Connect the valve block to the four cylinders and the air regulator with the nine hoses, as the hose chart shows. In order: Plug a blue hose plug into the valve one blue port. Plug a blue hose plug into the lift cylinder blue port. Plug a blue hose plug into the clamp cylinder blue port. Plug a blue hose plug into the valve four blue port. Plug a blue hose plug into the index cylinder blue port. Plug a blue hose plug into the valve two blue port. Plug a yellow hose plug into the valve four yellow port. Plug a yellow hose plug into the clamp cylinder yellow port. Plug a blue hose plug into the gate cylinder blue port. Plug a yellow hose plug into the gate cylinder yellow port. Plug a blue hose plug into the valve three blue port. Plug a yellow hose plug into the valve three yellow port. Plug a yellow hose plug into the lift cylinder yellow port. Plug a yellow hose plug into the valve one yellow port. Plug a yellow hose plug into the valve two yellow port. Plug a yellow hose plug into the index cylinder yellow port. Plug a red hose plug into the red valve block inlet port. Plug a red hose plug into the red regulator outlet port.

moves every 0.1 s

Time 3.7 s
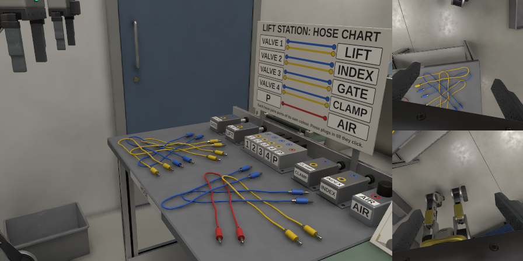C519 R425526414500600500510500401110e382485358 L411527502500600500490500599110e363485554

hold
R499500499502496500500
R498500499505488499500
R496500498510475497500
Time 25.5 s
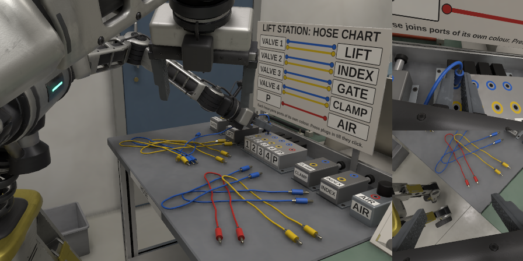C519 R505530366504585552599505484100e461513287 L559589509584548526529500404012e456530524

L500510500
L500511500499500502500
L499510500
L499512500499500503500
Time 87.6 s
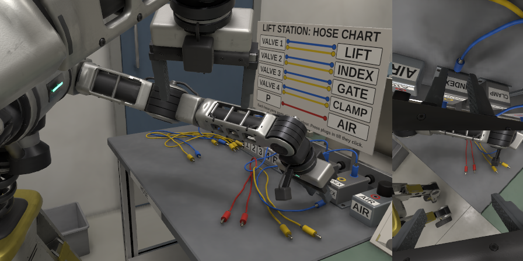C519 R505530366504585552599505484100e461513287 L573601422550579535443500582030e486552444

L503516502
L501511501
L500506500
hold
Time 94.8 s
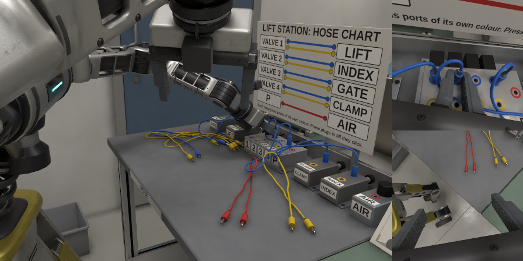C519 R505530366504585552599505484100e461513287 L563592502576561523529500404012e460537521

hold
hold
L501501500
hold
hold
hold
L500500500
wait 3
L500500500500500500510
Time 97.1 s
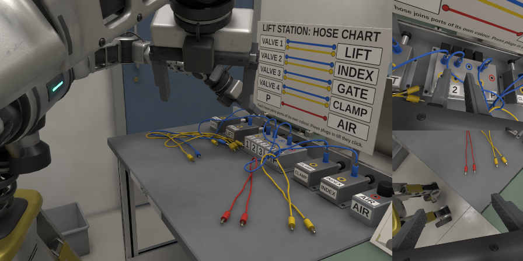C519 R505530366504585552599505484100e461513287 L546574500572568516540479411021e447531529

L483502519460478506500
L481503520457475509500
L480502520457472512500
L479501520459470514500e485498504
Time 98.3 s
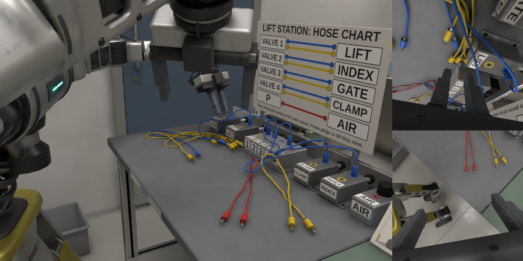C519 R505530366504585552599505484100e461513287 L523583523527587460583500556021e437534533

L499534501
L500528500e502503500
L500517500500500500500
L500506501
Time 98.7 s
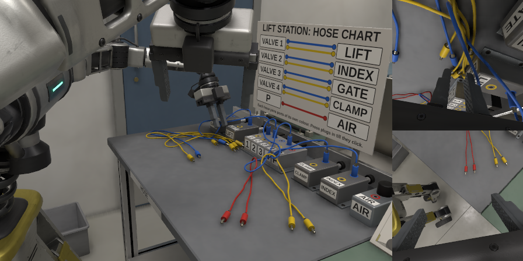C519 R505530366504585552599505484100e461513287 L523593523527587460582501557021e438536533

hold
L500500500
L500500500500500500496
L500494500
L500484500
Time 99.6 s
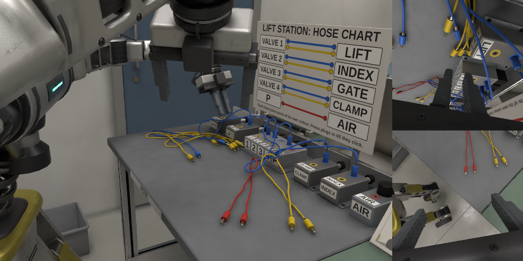C519 R505530366504585552599505484100e461513287 L527580516531586460588490547017e437533533

L517508464507517487500
L513527473505513490500
L507534485503507494500
L503529494
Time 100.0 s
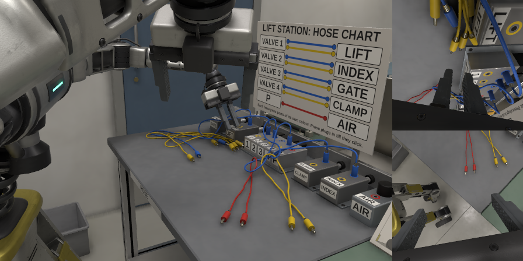C519 R505530366504585552599505484100e461513287 L531590506535585461592476531017e440536532

L501518499e503503499
L500508500e500499500
hold
hold
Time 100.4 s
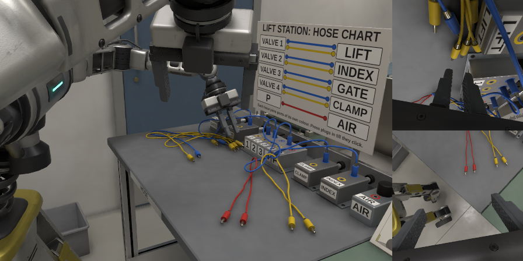C519 R505530366504585552599505484100e461513287 L531594505535585461592476531017e441537532

hold
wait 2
L501501499500501500500
L501502498500502500500
L501503497500502500500
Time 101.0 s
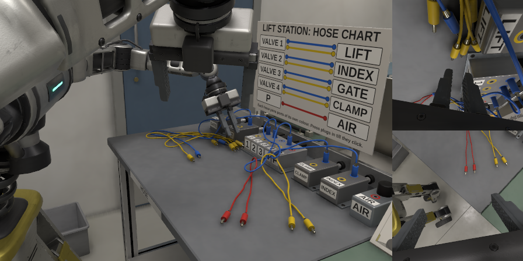C519 R505530366504585552599505484100e461513287 L532594505535585461592476530017e441537532

L501504498
L501505498500501500500
L501506499
L501506499499501500500
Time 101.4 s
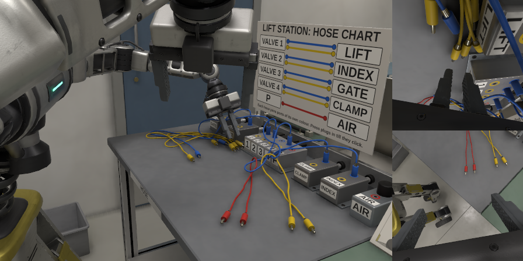C519 R505530366504585552599505484100e461513287 L532596504534585460593476528017e442538531

L500506498
L500506498500501500500
L501505498
L501505499
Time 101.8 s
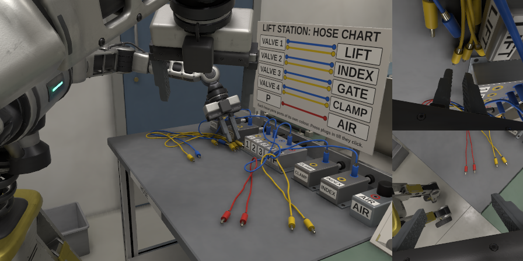C519 R505530366504585552599505484100e461513287 L532598504534585459593476527017e443539531

L500506499
L500506499
L501506498
L501506498
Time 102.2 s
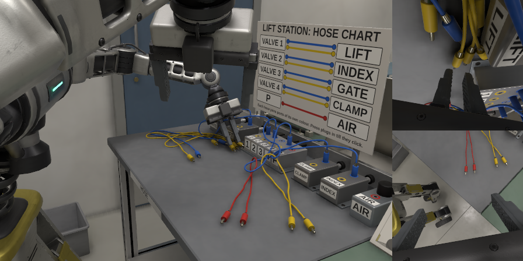C519 R505530366504585552599505484100e461513287 L533601503534585459593476527017e444540530

L500505499
L500505500
L500506500
L500506500
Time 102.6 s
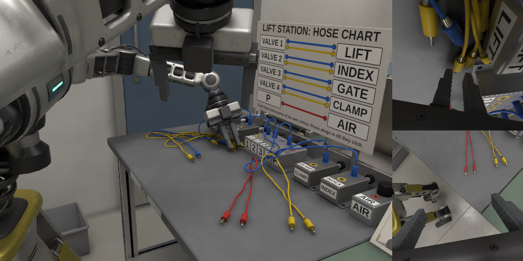C519 R505530366504585552599505484100e461513287 L533603503534585459593476527017e444540530

L500505500
L500503500
hold
hold
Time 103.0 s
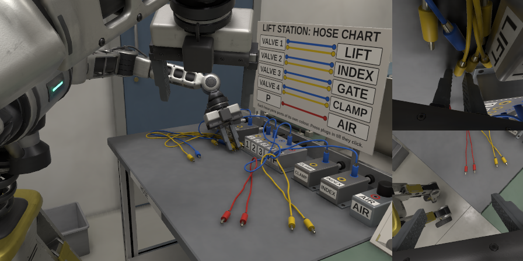C519 R505530366504585552599505484100e461513287 L533605503534585459593476527017e444541530

L500500500500500500483
hold
hold
hold
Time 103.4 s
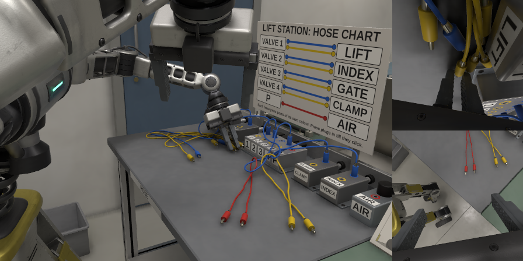C519 R505530366504585552599505484100e461513287 L533605503534585459593476527012e444541530

hold
hold
L500500499
L500499498
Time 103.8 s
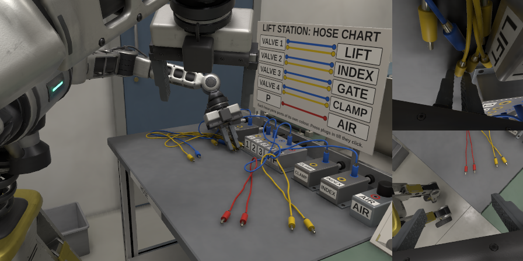C519 R505530366504585552599505484100e461513287 L533605502534585459593476527012e444541530

L499498494
L498498490
L497499488
L497500488
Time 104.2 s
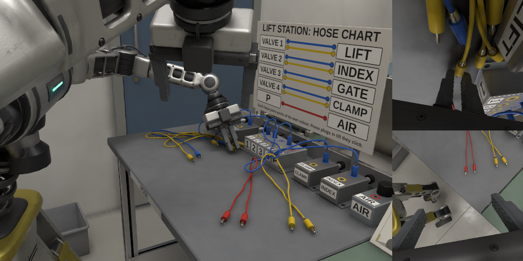C519 R505530366504585552599505484100e461513287 L532604499534585459593476527012e444541530

L498501490
L499502493
hold
L500500498
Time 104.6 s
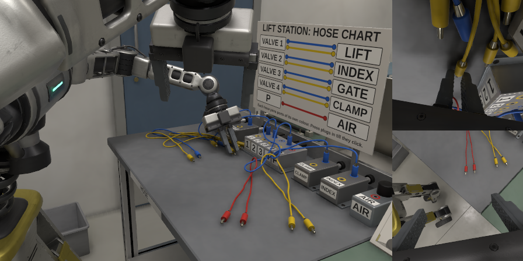C519 R505530366504585552599505484100e461513287 L531605496534585459593476527012e444541530

hold
hold
L500500500
hold
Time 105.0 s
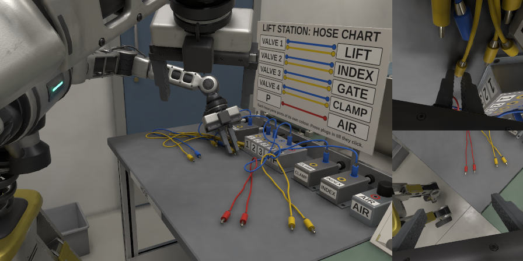C519 R505530366504585552599505484100e461513287 L531604496534585459593476527012e444541530

hold
hold
L500499500500500500518
hold
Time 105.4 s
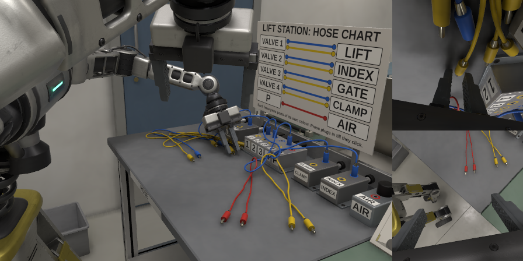C519 R505530366504585552599505484100e461513287 L531604496534585459593476527030e444541530

hold
L500499500
hold
hold
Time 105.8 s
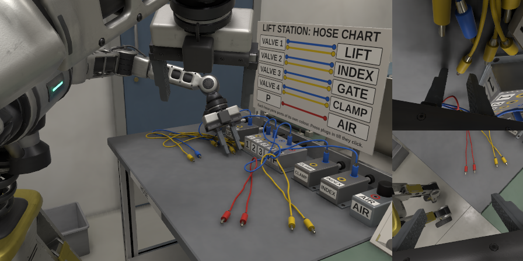C519 R505530366504585552599505484100e461513287 L531604496534585459593476527030e444541530

hold
hold
hold
L500500501500501501500
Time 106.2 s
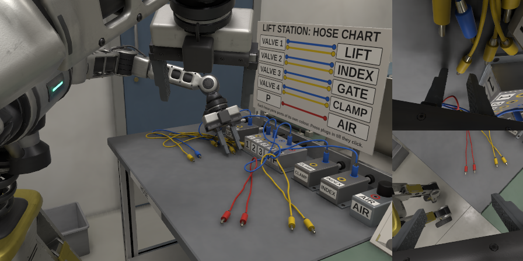C519 R505530366504585552599505484100e461513287 L531604496534585459593476527030e444541530

L501501501499503506500e512498495
L501502501498506511500
L501502501498508513500
L501503502498508512500
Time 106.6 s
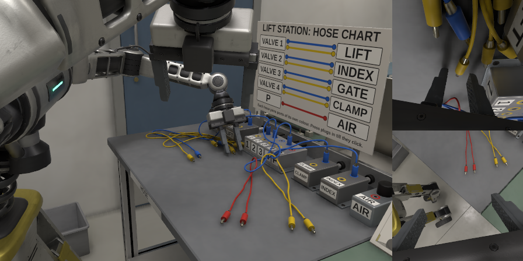C519 R505530366504585552599505484100e461513287 L532605496519587455597489520030e451541527

L501503502498507511500
L500502503499504507500
L500500504500502503500
L499500506
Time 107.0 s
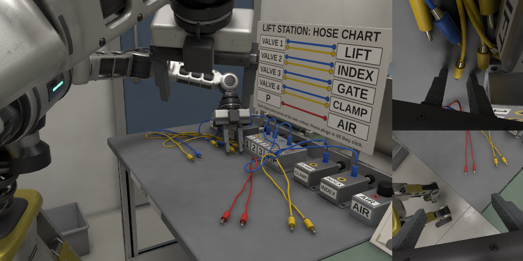C519 R505530366504585552599505484100e461513287 L532605497506588453599500513030e458542523

L499500506
L499501506
L499501506
L499501506
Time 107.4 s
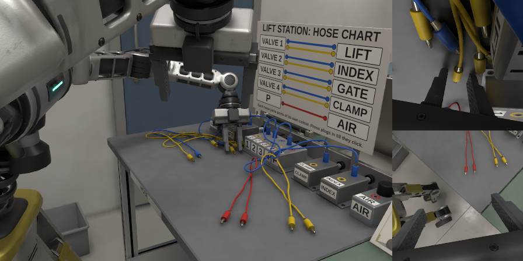C519 R505530366504585552599505484100e461513287 L531605500506588453599500513030e457542523

L499501505
L500501503
hold
hold
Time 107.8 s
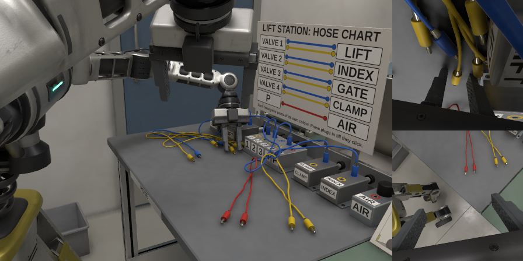C519 R505530366504585552599505484100e461513287 L531606501506588453599500513030e457542523

hold
L500500500500500500470
hold
hold
hold
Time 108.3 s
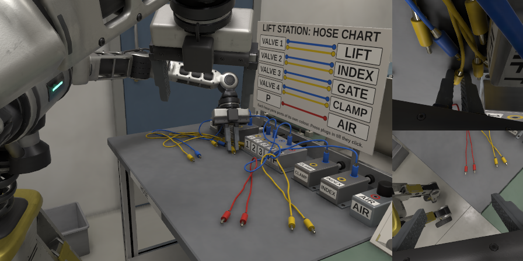C519 R505530366504585552599505484100e461513287 L531606501506588453599500513012e457542523

hold
hold
hold
hold
hold
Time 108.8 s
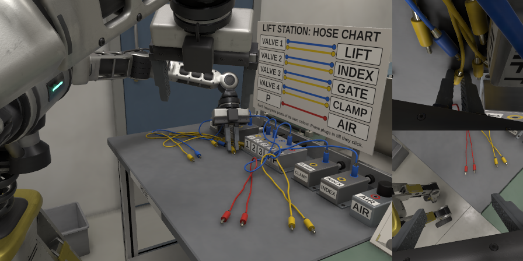C519 R505530366504585552599505484100e461513287 L531606501506588453599500513012e457542523

L500495500
L500487500
L500475500
L500465500501501498500e495482505
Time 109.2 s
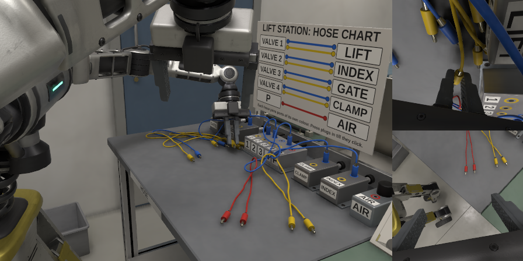C519 R505530366504585552599505484100e461513287 L531598501507588453599500513012e457540523

L503459499505506490500
L507458496510512482500
L515458490517519473500
L522460485523525467500
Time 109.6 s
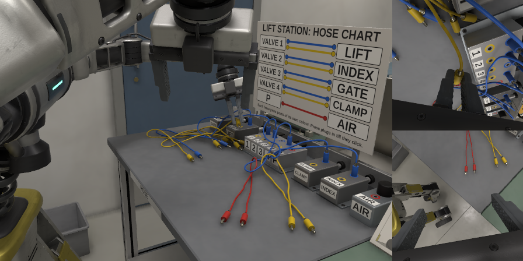C519 R505530366504585552599505484100e461512287 L536580499526591467594469489012e451532527

L526468481529527466500
L527477480533527468500e498489500
L527487480537526471500
L527493480540524474500
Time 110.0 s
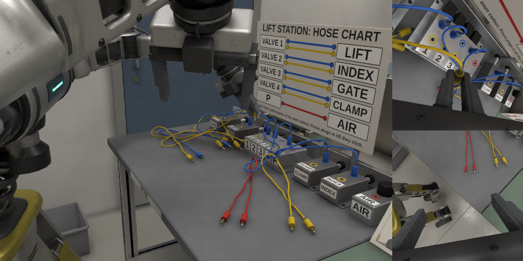C519 R505530366504585552599505484100e461513287 L547572490558581495560453435012e450528527

L526498480543521477500
L525501480544519481500
L520508483538514486500
L515516488529508491500
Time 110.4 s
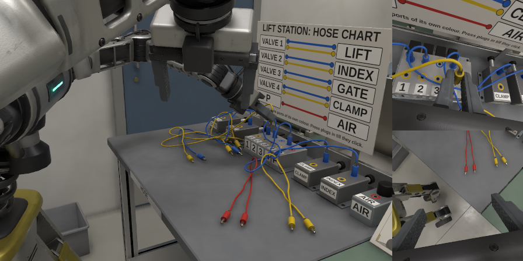C519 R505530366504585552599505484100e461513287 L556574482578559520531490406012e460528521

L509521493517504495500
L504522498507502497500
L503522501e504509497
L505520502500500500500e505507496
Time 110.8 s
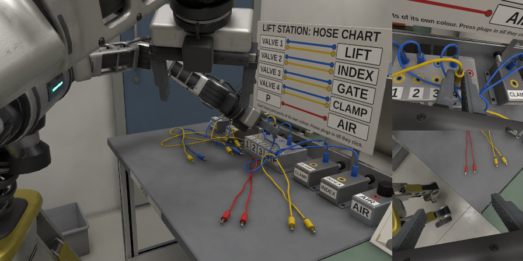C519 R505530366504585552599505484100e461513287 L559584481581554524529499404012e465533517

L508513502e505505496
L509505503e504502496
L508501503e503500497
L506500502
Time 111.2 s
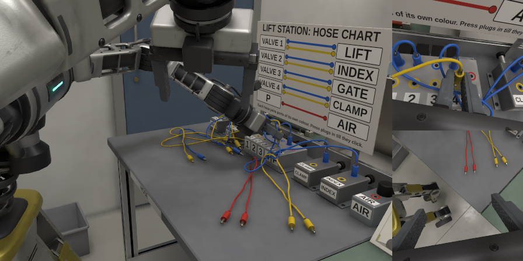C519 R505530366504585552599505484100e461513287 L562586483580555524529499404012e467534516

L504500501
hold
hold
hold
L499501500
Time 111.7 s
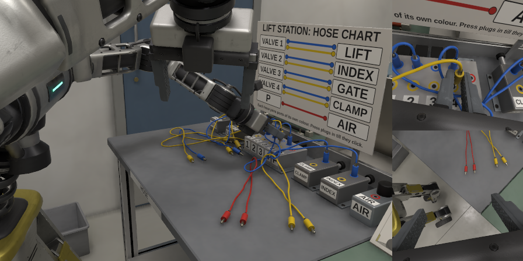C519 R505530366504585552599505484100e461513287 L563586483580555524529499404012e467534515

L499503501501500500500
L499504501
L500505500
L500506499
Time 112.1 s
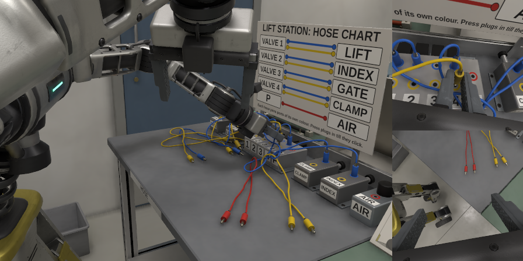C519 R505530366504585552599505484100e461513287 L563588483580554524529500404012e467535515

L500506500
L500505500
L500506501
L500508501
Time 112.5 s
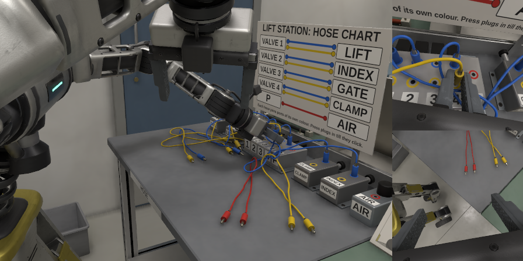C519 R505530366504585552599505484100e461513287 L562589483581554524529500404012e468536515

L500509500499500501500
L500511500499500502500
L499510500
L499512500500500503500
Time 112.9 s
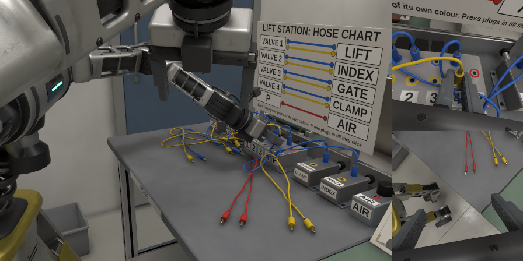C519 R505530366504585552599505484100e461513287 L562591483581554524529500404012e468537515

L499514500
L498515500499500504500
L498517500
L498519500
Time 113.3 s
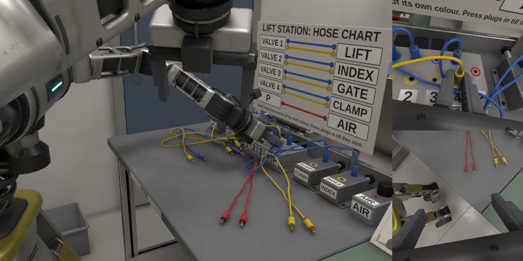C519 R505530366504585552599505484100e461513287 L562592483580554524529500404012e468537514

L497518500499500504500
L497520500
L497523500498500505500
L502502501500500501500
hold
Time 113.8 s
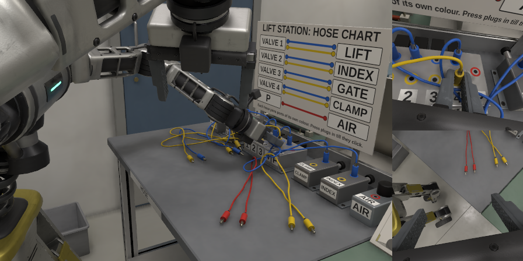C519 R505530366504585552599505484100e461513287 L562592483581554524529500404012e468538515

hold
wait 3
L501501500
hold
hold
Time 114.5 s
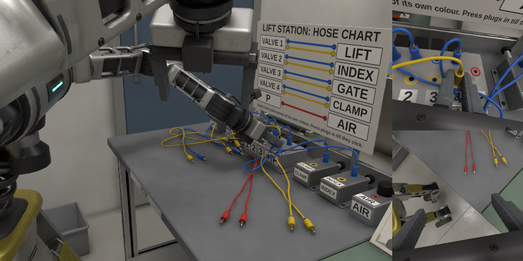C519 R505530366504585552599505484100e461513287 L562592483580554524529500404012e468537515

hold
L500500500
hold
hold
hold
L500500500500500500510
L500500500500500500509
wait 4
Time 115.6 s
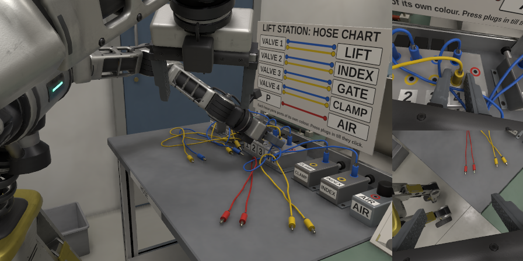C519 R505530366504585552599505484100e461513287 L562592483580554524529500404021e468537515

hold
L496498499
L491495498
L483487495
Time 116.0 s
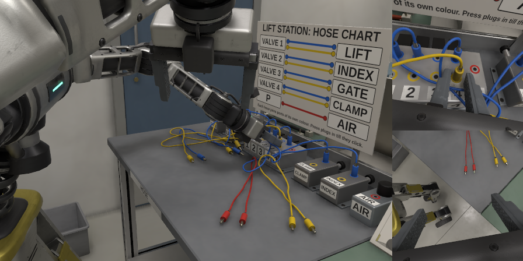C519 R505530366504585552599505484100e461513287 L560590482580554524529500404021e467537515

L477478493
L475470492
L476466494499499500500
L482471500493496502500
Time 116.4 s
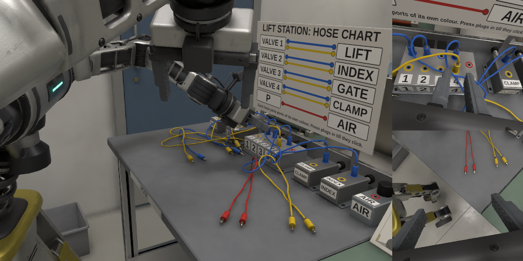C519 R505530366504585552599505484100e461513287 L549577479580555524530498405021e462532520

L489480508486493505500
L491491519475485509500
L490500527465478512509
L489504531462472515500
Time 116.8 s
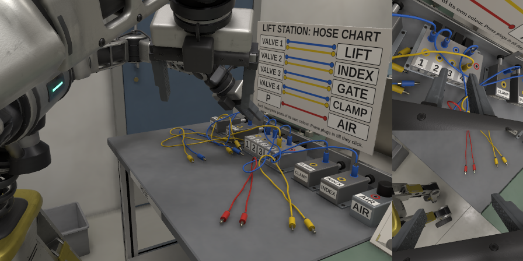C519 R505530366504585552599505484100e461513287 L545574488566574516555468423030e455529525

L488504532463468517500e489496506
L487503531466465519500
L486503531469463521500
L486503531473462523500
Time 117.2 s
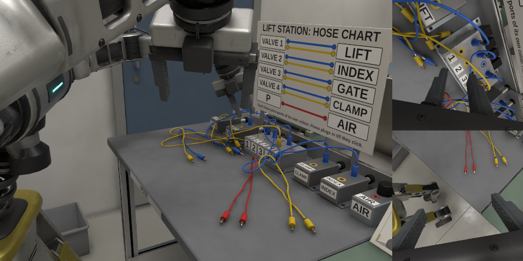C519 R505530366504585552599505484100e461513287 L539576502536593502592465481030e452529526

L487504530477462524500
L488511526482465523500
L490519522488470520500
L494527515494481513500
